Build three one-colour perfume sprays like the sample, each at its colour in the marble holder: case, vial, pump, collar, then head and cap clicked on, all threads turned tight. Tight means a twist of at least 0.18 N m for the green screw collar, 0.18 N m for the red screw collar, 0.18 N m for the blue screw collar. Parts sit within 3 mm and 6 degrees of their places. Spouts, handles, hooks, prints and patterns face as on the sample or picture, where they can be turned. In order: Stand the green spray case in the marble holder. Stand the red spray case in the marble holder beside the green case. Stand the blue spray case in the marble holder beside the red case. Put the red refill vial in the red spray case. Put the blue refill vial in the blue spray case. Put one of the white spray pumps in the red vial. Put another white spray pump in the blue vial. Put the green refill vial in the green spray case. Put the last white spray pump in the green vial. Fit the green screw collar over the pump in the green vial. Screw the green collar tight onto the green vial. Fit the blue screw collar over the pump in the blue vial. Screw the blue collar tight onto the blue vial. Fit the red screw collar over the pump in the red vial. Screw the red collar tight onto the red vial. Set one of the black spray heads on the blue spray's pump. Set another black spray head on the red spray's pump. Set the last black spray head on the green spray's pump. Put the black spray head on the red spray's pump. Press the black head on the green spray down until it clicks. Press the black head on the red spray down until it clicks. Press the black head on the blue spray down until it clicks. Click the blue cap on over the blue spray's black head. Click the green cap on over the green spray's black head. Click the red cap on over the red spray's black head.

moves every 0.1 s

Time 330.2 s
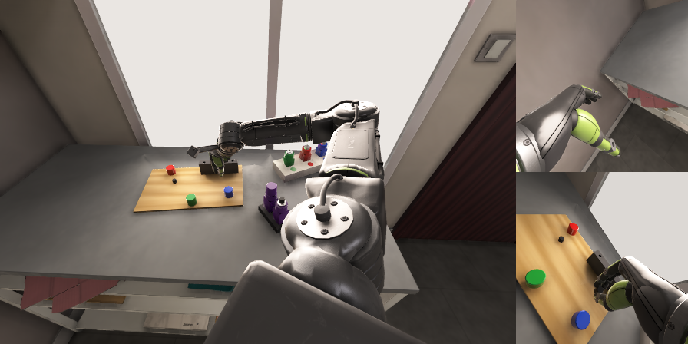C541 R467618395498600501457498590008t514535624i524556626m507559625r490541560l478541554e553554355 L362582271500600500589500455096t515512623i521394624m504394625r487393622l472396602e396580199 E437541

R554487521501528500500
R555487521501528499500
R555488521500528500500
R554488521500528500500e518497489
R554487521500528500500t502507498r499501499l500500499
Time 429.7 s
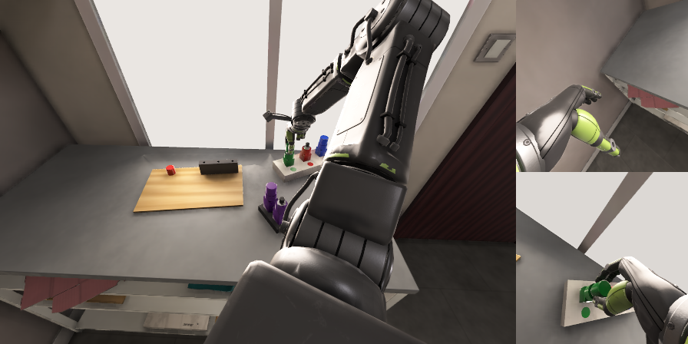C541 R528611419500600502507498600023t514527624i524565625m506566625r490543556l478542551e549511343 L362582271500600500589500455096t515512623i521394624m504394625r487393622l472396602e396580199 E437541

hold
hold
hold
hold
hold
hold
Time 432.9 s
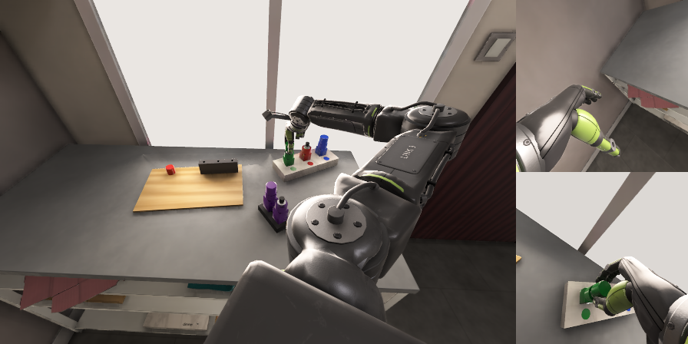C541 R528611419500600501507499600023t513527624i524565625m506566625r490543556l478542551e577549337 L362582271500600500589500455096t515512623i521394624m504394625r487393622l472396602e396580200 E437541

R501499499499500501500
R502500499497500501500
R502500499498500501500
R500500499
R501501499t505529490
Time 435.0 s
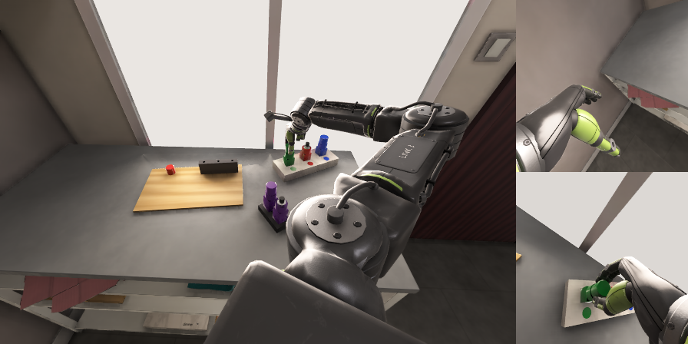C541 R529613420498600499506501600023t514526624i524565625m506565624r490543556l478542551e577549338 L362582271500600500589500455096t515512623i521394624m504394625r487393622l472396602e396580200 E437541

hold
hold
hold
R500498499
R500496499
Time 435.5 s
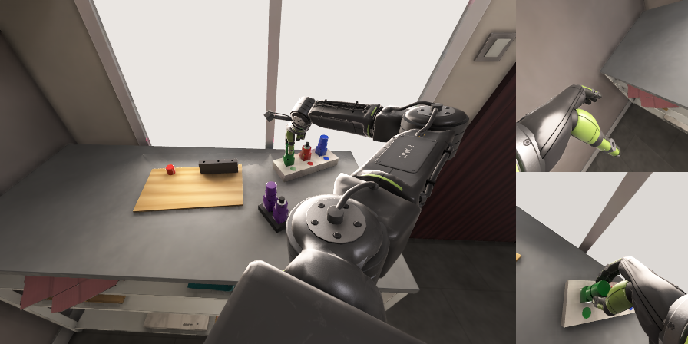C541 R529613420498600499507501600023t514526624i524565625m506565624r490543556l478542551e577549338 L362582271500600500589500455096t515512623i521394624m504394625r487393622l472396602e396580200 E437541

R500495499
R500494498
hold
R500497499
hold
hold
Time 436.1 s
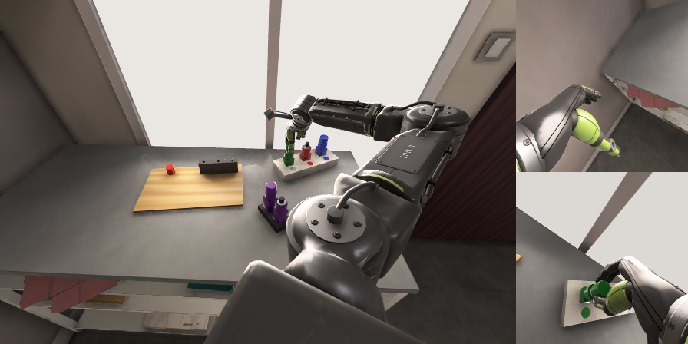C541 R529611419498600499507502600023t514526624i524565625m506565624r490543556l478542551e577549337 L362582271500600500589500455096t515512623i521394624m504394625r487393622l472396602e396580200 E437541

hold
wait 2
R501499499499500503500
R501500499498500506500
R502500499
R501500498
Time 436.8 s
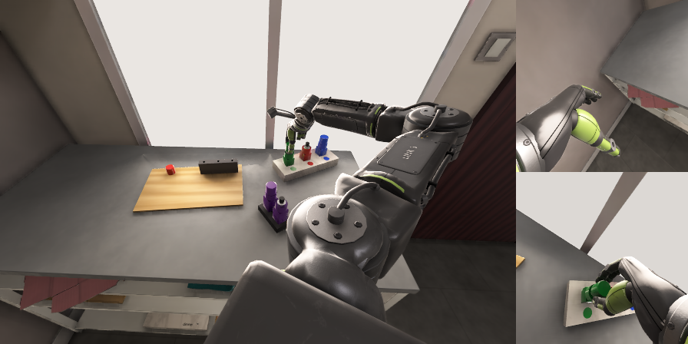C541 R529612420493600497506504600023t514526624i524565625m506565624r490543556l478542551e578549336 L362582271500600500589500455096t515512623i521394624m504394625r487393622l472396602e396580200 E437541

Rt502529490
hold
hold
hold
hold
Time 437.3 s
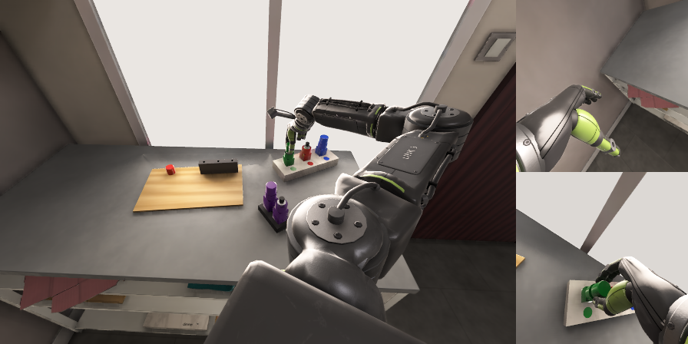C541 R529612419493600497506504600023t513526624i524564625m506565624r490543556l478542551e578549336 L362582271500600500589500455096t515512623i521394624m504394625r487393622l472396602e396580200 E437541

hold
R500499499
hold
R500500499
R500501499
R500501499
R500501499
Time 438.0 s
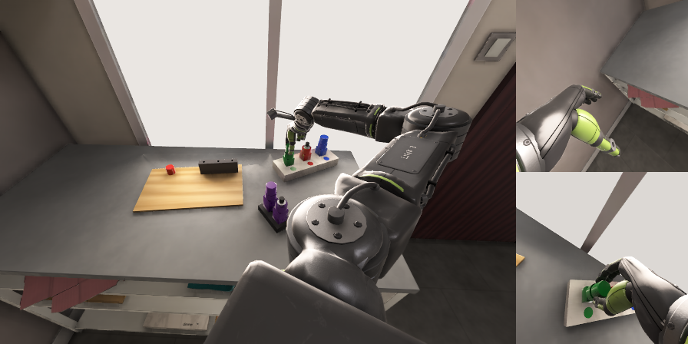C541 R529613419493600497506504600023t513526624i524564625m506565624r490543556l478542551e578549337 L362582271500600500589500455096t515512623i521394624m504394625r487393622l472396602e396580200 E437541

hold
hold
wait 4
Rt502515496i499493498m500492497
Rt501500500i500499500m500499500
R500498499500499501500t500498500i500502500m500502500
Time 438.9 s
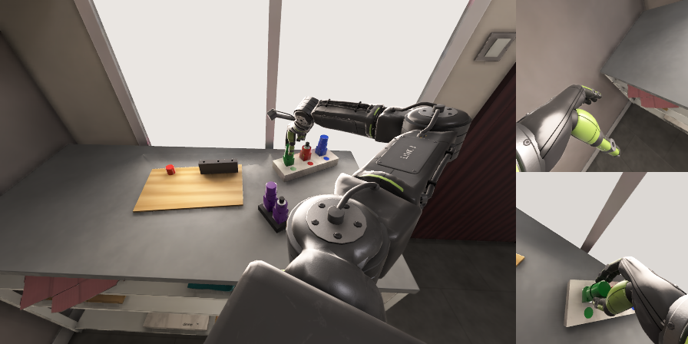C541 R529613419493600497506504600026t513524625i524565625m506566625r490543556l478542551e578549337 L362582271500600500589500455096t515512623i521394624m504394625r487393622l472396602e396580200 E437541

R500498499501499500500t500496500i500504500m500504500
R500495498501500498500t500493500i500509500m500509500r500499502l500499501
R500492498502500496500t501494500i499509500m500509501r500496503l501497503
R499490498502500495500t502497500i500505500m501504501r500498506l500499504
R500491498502501495500t502501500r500499504l500499503
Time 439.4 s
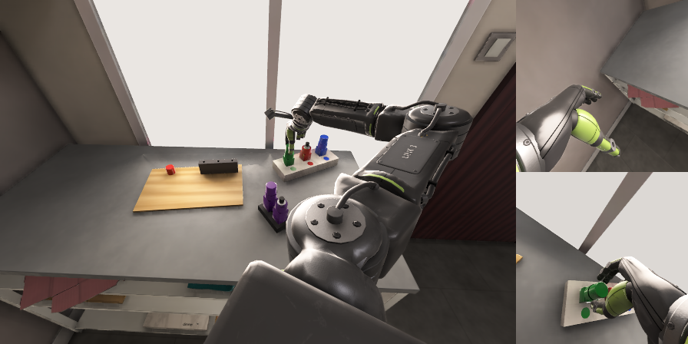C541 R529610419498600499506501600041t514518625i524574625m506575626r490540560l478540554e578548337 L362582271500600500589500455096t515512623i521394624m504394625r487393622l472396602e396580200 E437541

R500494498r500500503l500501504
Rr500501504l501499504
Rl501499504
hold
Rr500500502
hold
Rt500506500i500495500m500494500r500499501
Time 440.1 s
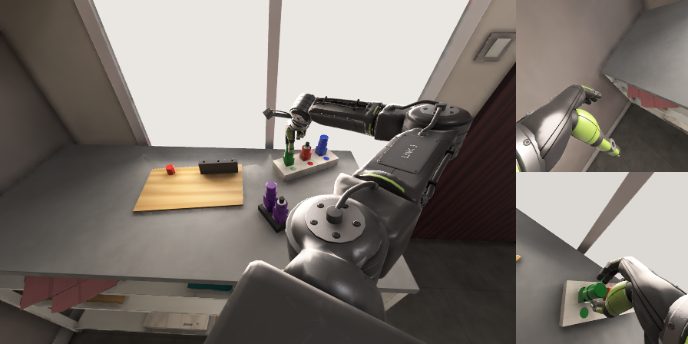C541 R529610419500600500506500600039t515520625i524574625m507574626r490541565l479539559e577548337 L362582271500600500589500455096t515512623i521394624m504394625r487393622l472396602e396580200 E437541

hold
Ri500495500m500494500
Rt500505500i500495500m500494500
Rt500500499i500495500m500499500
Ri500495500
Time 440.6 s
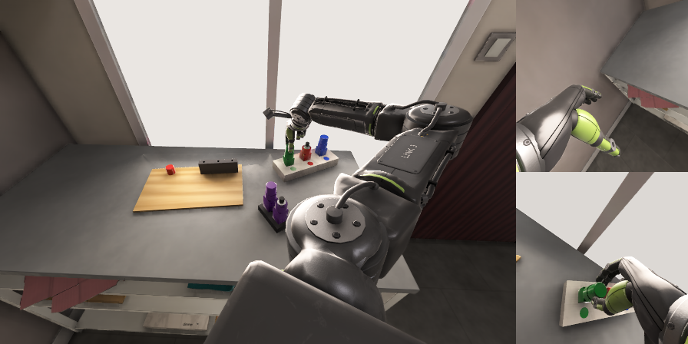C541 R529610419500600500506500600027t515524625i524567626m507567626r490540566l479539559e577548337 L362582271500600500589500455096t515512623i521394624m504394625r487393622l472396602e396580200 E437541

Rt500506499i499498500m500496499
Rt501515497i499496498m499492497r500500498l500501498
Rt501516497r500500497l501500497
Rt501516496i499494498m499492497
Rt501516496i499493498m500492497r500500497l501501497
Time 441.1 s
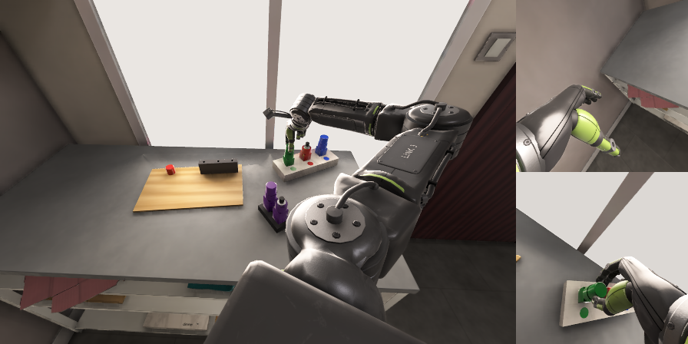C541 R529610419500600500506500600025t515526624i524567625m506566626r490540564l479539557e577548337 L362582271500600500589500455096t515512623i521394624m504394625r487393622l472396602e396580200 E437541

Rr500500497l501500498
Rt501516496m500491497l500500498
Rt501517496r500500497l500500498
Rt501517495i499492498l500500498
R500501499t502524492i498489497m500488495r500501497l500501498
R500504499t502525492i498488497m500487495l500501498
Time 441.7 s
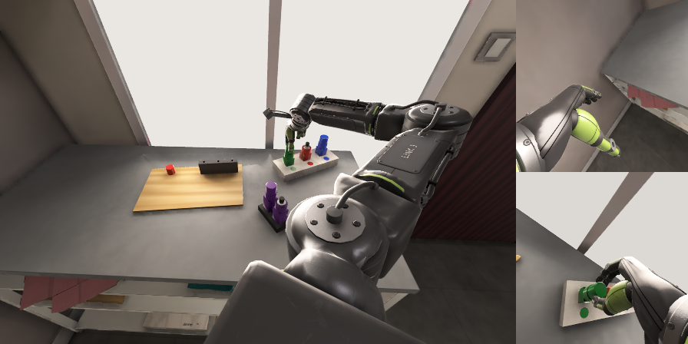C541 R529610419500600500506500600024t515527624i524566625m506566625r490540559l479540553e577548337 L362582271500600500589500455096t515512623i521394624m504394625r487393622l472396602e396580200 E437541

R500506498
R500509498t502528490i498487496m499485494r499501499l500501499
R500512499t502530489i498485496m499484494r499501499
R501514499l500501499
R501515499t503530489i498486496r500501499
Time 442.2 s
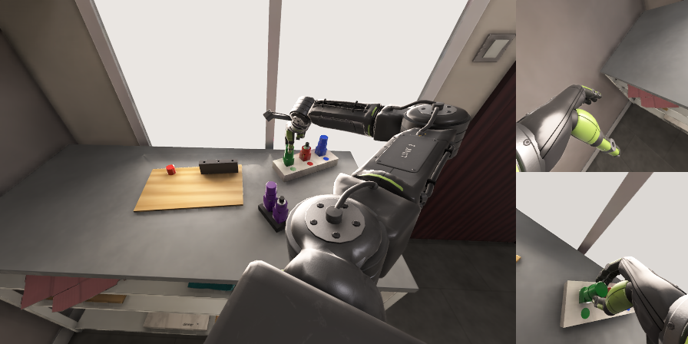C541 R529611420499600501507499600023t515527624i524565625m505566625r490542557l478541551e577548338 L362582272500600500589500455096t515512623i521394624m504394625r487393622l472396602e396580201 E437541

hold
R500510499
R500502499
R501499499
R500499499
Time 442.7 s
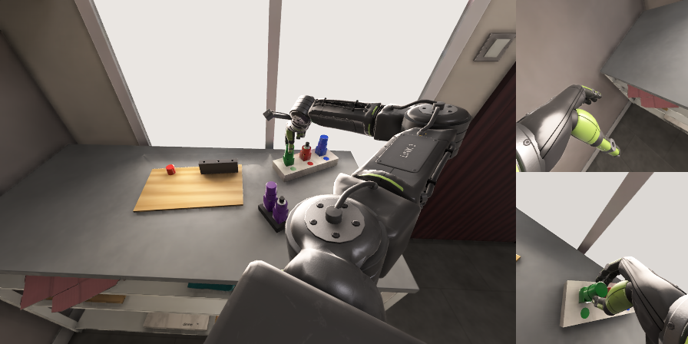C541 R529611420500600501507499600023t515527624i524565625m505566625r490542556l478542551e577548337 L362582272500600500589500455096t515512623i521394624m504394625r487393622l472396602e396580200 E437541

hold
hold
hold
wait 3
Rt501516495i499493498m500492497
R500500498500499500500t500499500i500499500m500499500
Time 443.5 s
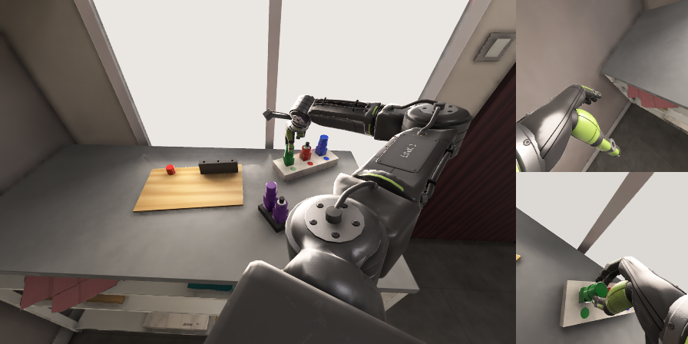C541 R529611419500600500507500600023t515527624i524565625m505566625r490542556l478542551e577548337 L362582271500600500589500455096t515512623i521394624m504394625r487393622l472396602e396580200 E437541

Rt500498500i500502500m500502500
R500498499499499500500t500496500i500504500m500504500
R500490499t500491500i500511500m500511500r500499502l500499501e501504500
R495482499t500491500i499512500m501511500r500497503l501497503
R477485498501499500500t500494500i499507500m501507500r500499506l501498505
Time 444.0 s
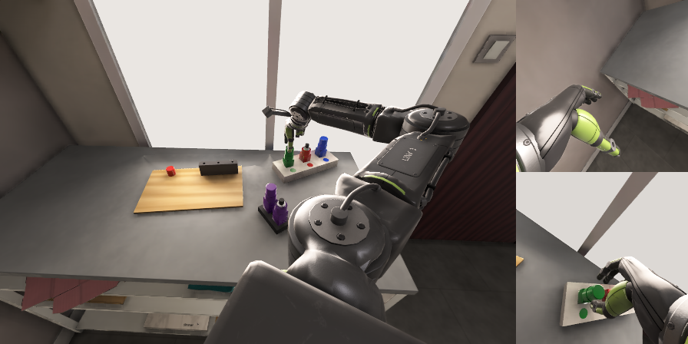C541 R527608419500600500505500600045t515517624i524577625m506577625r490540558l478540553e577550337 L362583271500600500589500455096t515512623i521394624m504394625r487393622l472396602e396581199 E437541

R458495496t500499500i499501500m501501500r500499504
R446502496r500500503l500500502
R441506496500499500500r500500502l500500503
R440507496r500500502
R441507496500499500500r500500502l500500503
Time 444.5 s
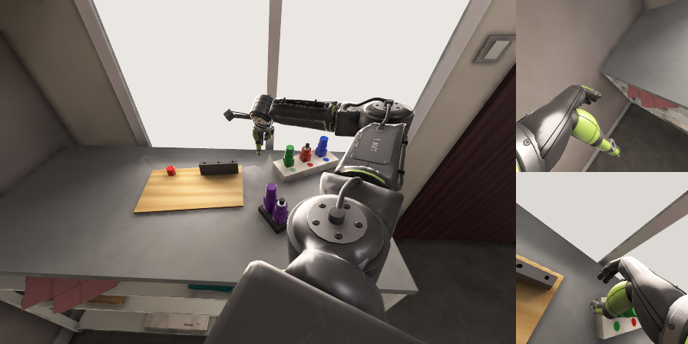C541 R496610417500600500503500600044t515517624i524576625m506576625r490540563l478539558e563552350 L362583271500600500589500455096t515512623i521394624m504394625r487393622l472396602e396581199 E437541

R440507495r500500502
R440507495501499500500r500500502
R440507496r500500502l501500501
R441507496500499500500
R440507495
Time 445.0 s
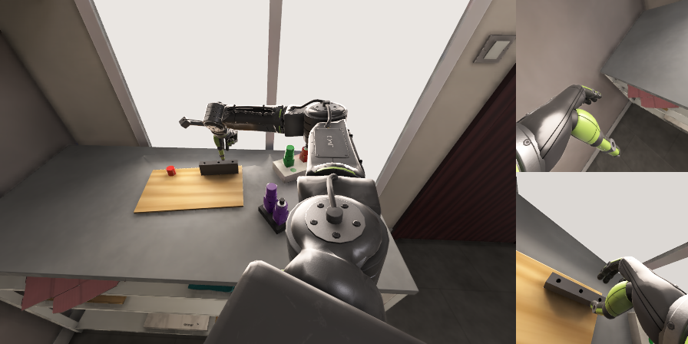C541 R463615415501600499501501600044t515517624i524576625m506576625r490540566l479539560e536557360 L362583271500600500589500455096t515512623i521394624m504394625r487393622l472396602e397581199 E437541

R440507496501498501500
R440507496
R441507496e440506498
R440507496501499500500
R441505496
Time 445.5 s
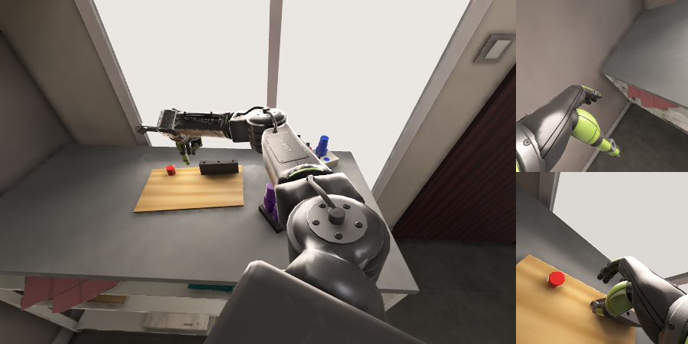C541 R429619414500600500499500600044t515517624i524576625m506576625r490540566l479539560e505561360 L362583271500600500589500455096t515512623i521394624m504394625r487393622l472396602e397580199 E437541

R445506495500499500500
R452506496
R467508497501499501500
R483509498
R495505500
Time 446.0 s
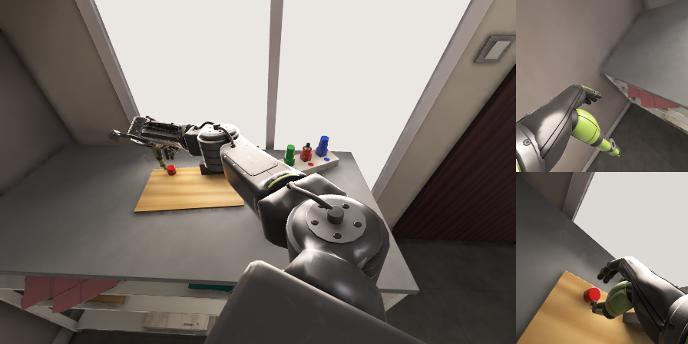C541 R411624412500600499498501600044t515517624i524576625m506576625r490540566l479539560e479565350 L363583271500600500589500455096t515512623i521394624m504394625r487393622l472396602e397580199 E437541

R500501499
R502499499
hold
hold
hold
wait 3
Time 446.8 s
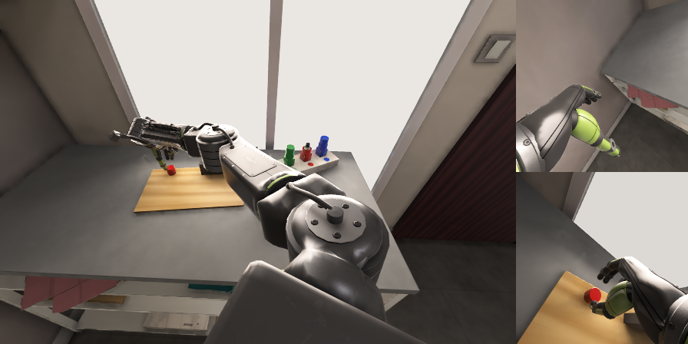C541 R410625412500600500498500600044t515517624i524576625m506576625r490540566l479539560e478565349 L363583271500600500589500455096t515512623i521394624m504394625r487393622l472396602e397580199 E437541

R503506496
R505513495
R504515496
R502512497
R501507497
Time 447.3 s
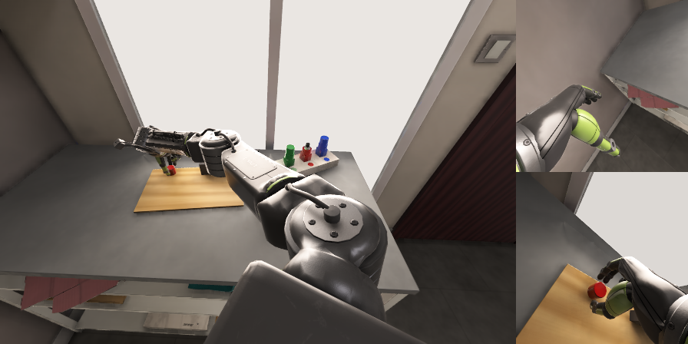C541 R412632411500600500498500600044t515517624i524576625m506576625r490540566l479539560e479569349 L363583271500600500589500455096t515512623i521394624m504394625r487393622l472396602e397580199 E437541

hold
hold
R501498499
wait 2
Rt500505500i500495500m500495500
hold
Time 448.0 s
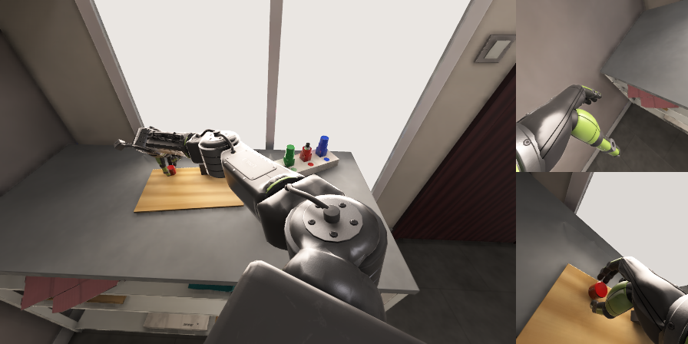C541 R411632411500600500498500600040t515519625i524574625m506574625r490540566l479539560e479569349 L363583271500600500589500455096t515512623i521394624m504394625r487393622l472396602e397580199 E437541

Rt500505500m500495500
Rt500505500i500495500m500495500
Rt500504500m500495500
Rt500505500i500495500m500495500
Rt500505500i500495500m500495500
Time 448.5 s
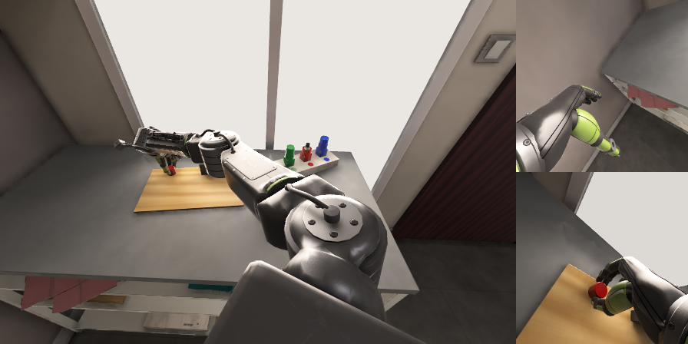C541 R411632411500600500498500600028t515524625i524568625m506567626r490540566l479539560e479569349 L363583271500600500589500455096t515512623i521394624m504394625r487393622l472396602e397580199 E437541

Rt500500499i500495500m500500499
Rt501508498i500497499m500497498r500500499l500500499
Rt501517495i499495498m500493497r500500497l500500497
Rt502521495i499494498m500492498
Rt501515496m500493498r500500497
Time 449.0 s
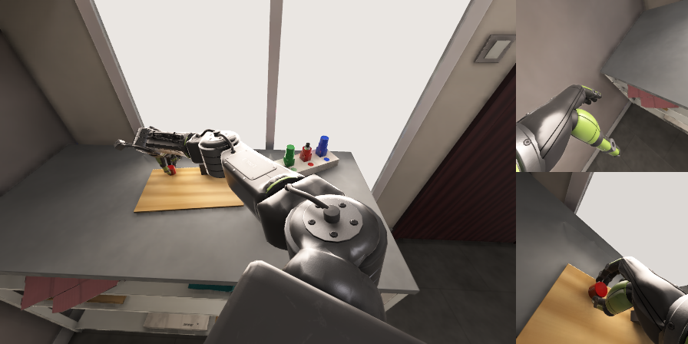C541 R411632412500600500498500600025t515527624i524567625m506567625r490540563l479539557e479569349 L363583271500600500589500455096t515512623i521394624m504394625r487393622l472396602e397580199 E437541

Rr500500497l501501498
Ri499492498m500492497l501501498
Rt501515496r500500497l501501498
R501496498m499491497r500500497l500500498
R502488498t501516496l500500498
R504478499i498492498r500501497l500500498
